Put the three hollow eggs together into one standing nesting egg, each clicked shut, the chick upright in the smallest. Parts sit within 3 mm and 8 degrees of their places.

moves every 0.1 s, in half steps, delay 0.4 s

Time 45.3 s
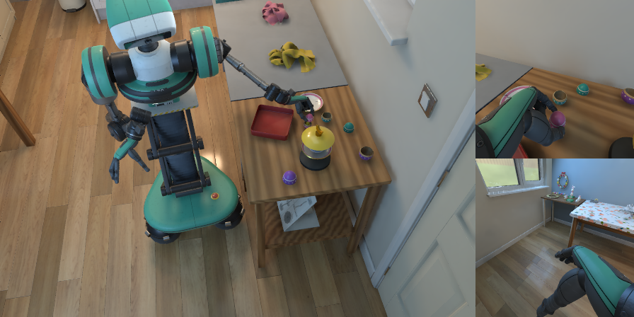C553 R389802468520584450408500462096t515488623i521606624m504606625r487607622l472604602e361821546 L568846573545578456429501430018t515477625i515431626m507455563r490458556l478458551e467792633

hold
L502504502
L502508504
L502512502
L500512502
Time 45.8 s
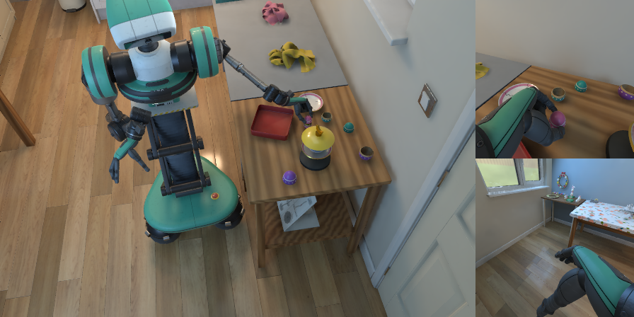C553 R389801468520584450408500462096t515488623i521606624m504606625r487607622l472604602e361821546 L567847571543578454427500431018t515477625i515431626m507455563r489458556l478458551e467792633

L500510500
L500506500
hold
hold
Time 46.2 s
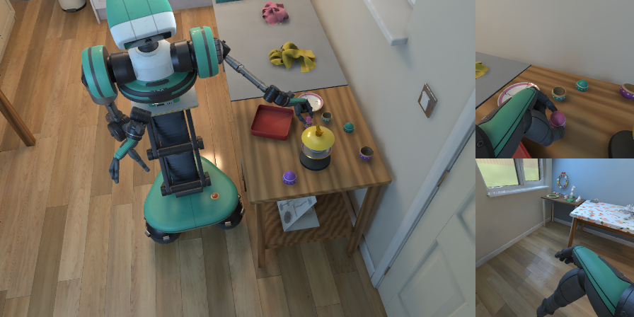C553 R389801468520584450408500462096t515488623i521606624m504606625r487607622l472604602e361821546 L567849572543578454428500431018t515477625i515431626m507455563r489458556l478458551e466793632

L500500500
hold
Lt501488497i502513497m500500501
L500502500t501480495i503520494r500500501
L498504500t502476493i504525492
L498508500r500499500
L500510500t502476493
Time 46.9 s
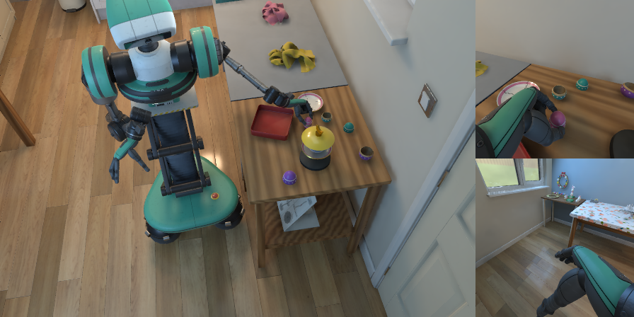C553 R389801468520584450408500462096t515488623i521606624m504606625r487607622l472604602e361821546 L567850572543578454428500431018t515477625i515431626m507455563r489458556l478458551e466794632

L500512500m500500499
L498512500
L498516500
L500520500e502504496
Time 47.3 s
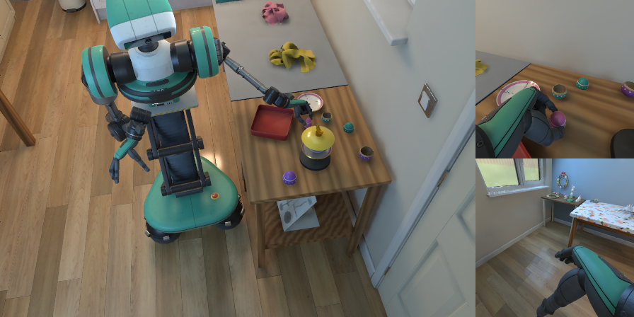C553 R389801468520584450408500462096t515488623i521606624m504606625r487607622l472604602e361821546 L567851572543578454428500431017t515476624i516433626m507455563r490457557l478458551e466794631

L500524500e504504494
L502502500500500500500
hold
L502504498
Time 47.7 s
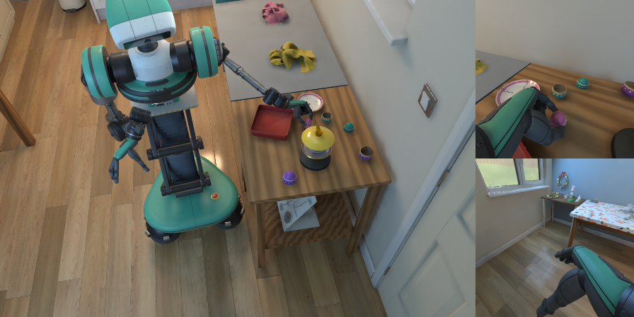C553 R388801468520584450408500462096t515488623i521606624m504606625r487607622l472604602e361821546 L567852572544577454427500431017t517476624i516433626m507455563r490457557l478458551e465795631

hold
hold
hold
L500504500502500502500t502475492i503524491r500500499
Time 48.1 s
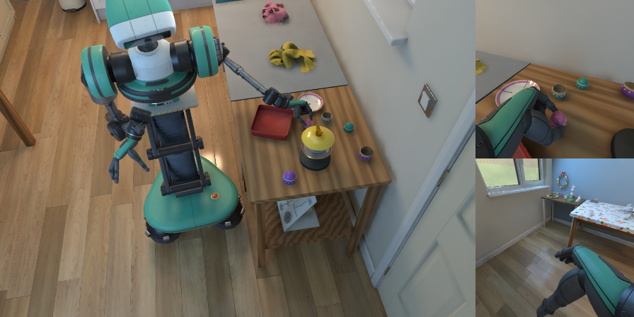C553 R389802468520584450408500462096t515488623i521606624m504606625r487607622l472604602e361821546 L567851572544577454427501431017t517476624i516433626m507455562r490457557l478458551e465794631

L500508500t503466487i505533485
L500512500t503465486i505534484
L500518500t503464486i506534485
L500522500500498502500
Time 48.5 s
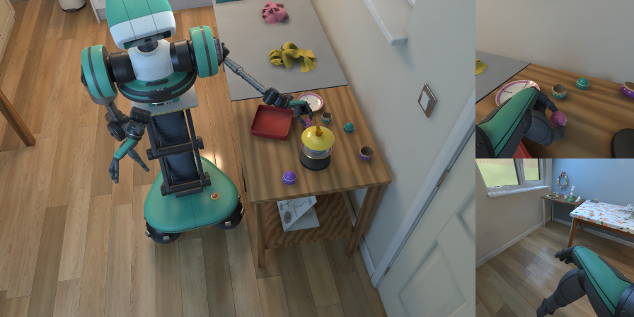C553 R389801468520584450408500462096t515488623i521606624m504606625r487607622l472604602e361821546 L567851572544577454427501431017t516476624i516433626m507455562r490457557l478458551e465794631

L500524500
L500528498
L500532498
L504502500500500500500
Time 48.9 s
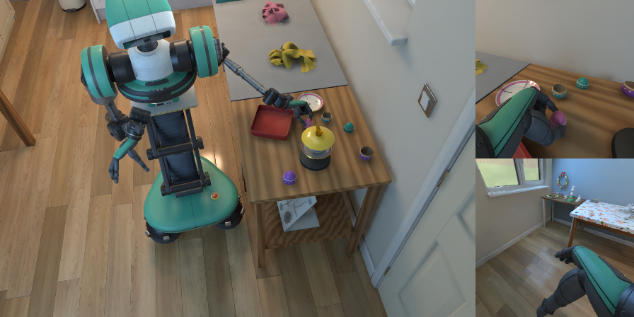C553 R388801468520584450408500462096t515488623i521606624m504606625r487607622l472604602e361821546 L567852572544577454427501431016t518476624i516434625m507455562r490457556l478458551e465795631

L502502500500500504500
hold
hold
hold
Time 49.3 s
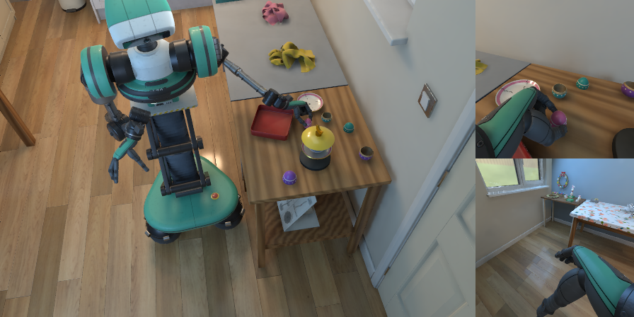C553 R388801468521584450408500462096t515488623i521606624m504606625r487607622l472604602e361821546 L567852572545577454428502431016t521476624i515434625m507455562r490457556l478458551e465796630

hold
hold
L506500500500504502500
L512492505500512502500t499471490i505527489
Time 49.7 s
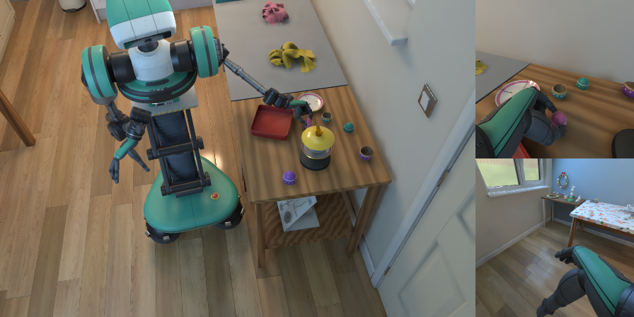C553 R389801468520584450408500462096t515488623i521606624m504606625r487607622l472604602e361821546 L567852572544577454427501431016t520476625i515434625m507455562r490457556l478458551e465795630

L523478510502520502500t498476493i504522493
L531468514502528502500t498481495i503518495
L539460515500532502500t500484496i501516495
L543458517500534502500t502486497i501514496e548426534
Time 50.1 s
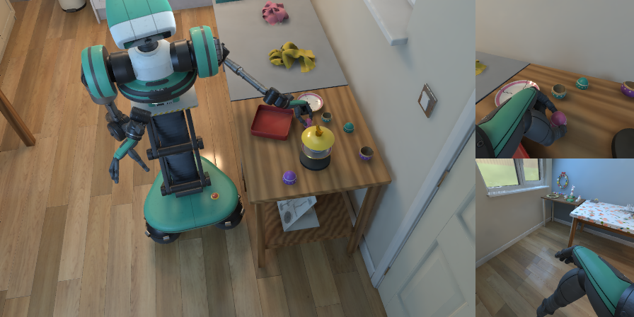C553 R389801468520584450408500462096t515488623i521606624m504606625r487607622l472604602e361821546 L568852572543577454426501433016t520476625i515434625m507455562r490457556l478458551e465795631

L545460517500536502500t502487497i501513496e548428526
L547464517500536500500t502488497i502511497e537452513
L549474520500534500500e532474502
L551482520500532500500t501489498i502510498e532490494
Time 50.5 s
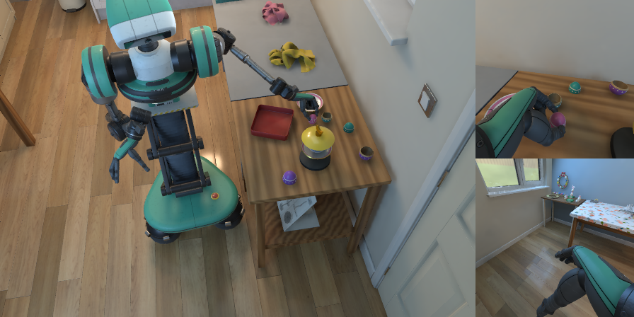C553 R389801468520584450408500462096t515488623i521606624m504606625r487607622l472604602e361821546 L574845575532578447414500448016t517476624i515434625m507455562r490457556l478458551e473784638

L545496517500528500500i501510498e537496491
L539506513500524500500t501490498e537496489
L527510510500518500500i501510497e525502490
L516508507500512500500e513510491
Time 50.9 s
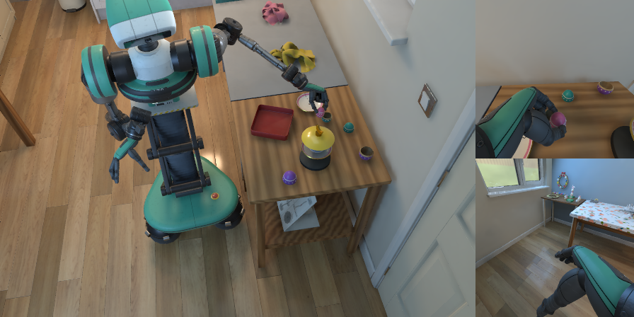C553 R389801468520584450408500462096t515488623i521606624m504606625r487607622l472604602e361821546 L583839578517579441404499471017t519476624i515434625m507455562r490457556l478458551e482773641

L506506504500506500500t500491498
Li501509498
hold
hold
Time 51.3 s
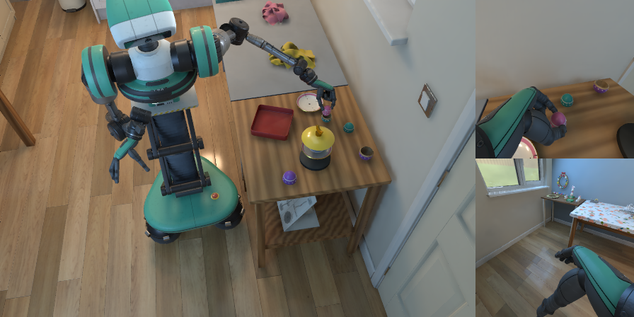C553 R389801468520584450408499462096t515488623i521606624m504606625r487607622l472604602e361821546 L591840580507578438401499487017t519476624i515433625m507455562r490457556l478458551e489772638

L502508502500500496500t500492498
L502518502500500494500t500493499i501507499m500500501e491528491
L502530502500500494500t499494499m500500502r500500501l500500501e483546485
L500536500500500494500i501506499m500500503r500501502e481556479
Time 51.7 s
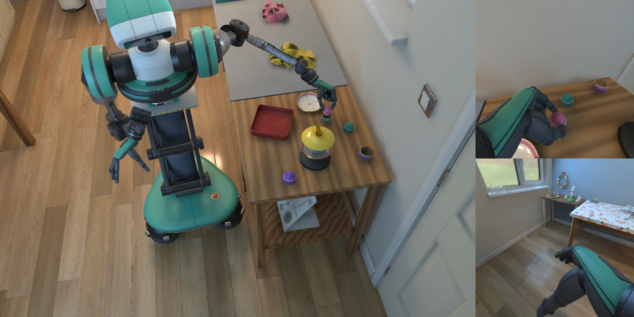C553 R389801468520584450408500462096t515488623i521606624m504606625r487607622l472604602e361821546 L591840581506578438401499488017t519476624i515433625m507455562r490457556l478458551e490774638

L500536498t499495499l501501502e485548479
L500528500t499495499m500501503r500501502l501501502e491534483
L500516502i501505498r500501502l501501502e493524487
L500506504t499495499e493518489
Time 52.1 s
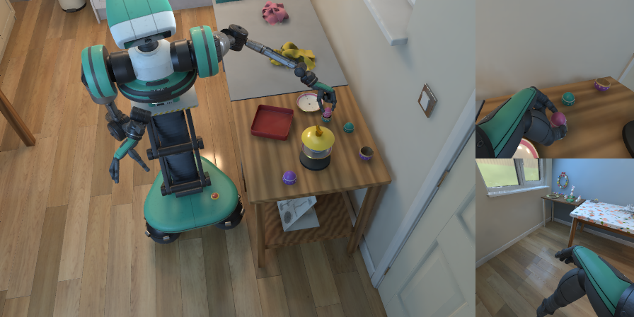C553 R389801468520584450408500462096t515488623i521606624m504606625r487607622l472604602e361821546 L591845581509578438401503488017t519476625i515433626m507455564r490457557l478458552e488779636

L498502500i500505499m500500501r500500501e491516491
L496500498m500500501r500500501l500500501e492514493
L500500496
L502502496
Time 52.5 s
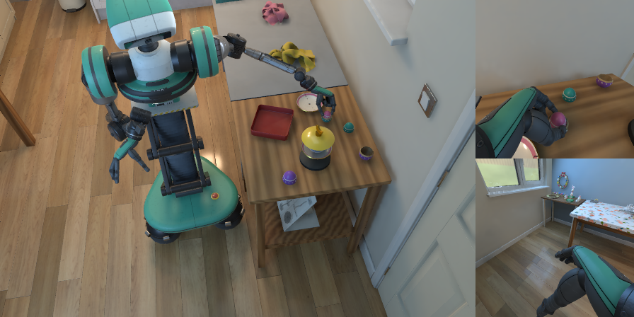C553 R389801468520584450408499462096t515488623i521606624m504606625r487607622l472604602e361821546 L591850581510578438401504488017t518477624i515433625m507456567r490459559l479460554e486787632

L502504498m500500501
L500506502
Lt499496499r500500501
hold
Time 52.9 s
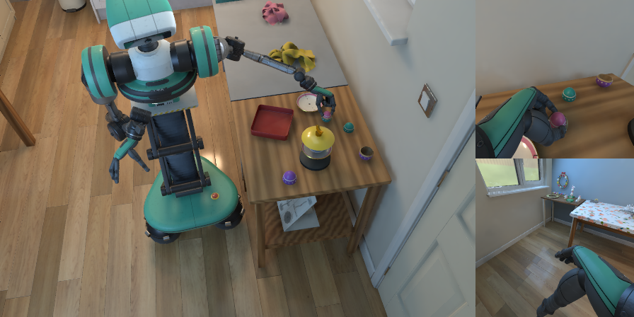C553 R389801468520584450408500462096t515488623i521606624m504606625r487607622l472604602e361821546 L591850581510578439401504488017t518477624i515432626m507456568r490459561l478460555e484790631

hold
Lt499498500i500502500
L500502500t500499500i500499500r500500499
Lt500501500
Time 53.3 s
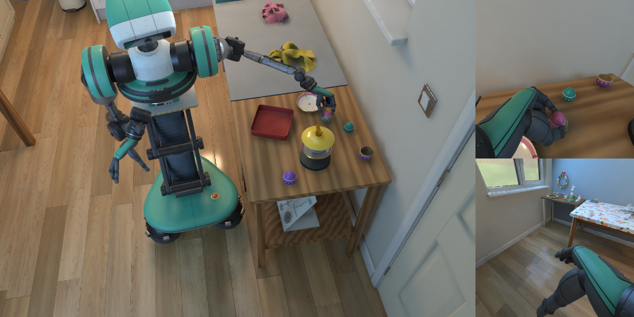C553 R389801468520584450408500462096t515488623i521606624m504606625r487607622l472604602e361821546 L591850581510578438401504488017t518477624i515433626m507457568r490459561l478460555e484790631

L500500500t500501500i500498500
L500490500t500502500i500498500
L504476498t500503500i500497500
L535462492498498502500t499508500i500490500m500500502r500500502l500500501
L569460483496496504500t498510500i500488500m500501503r500501503l501501503
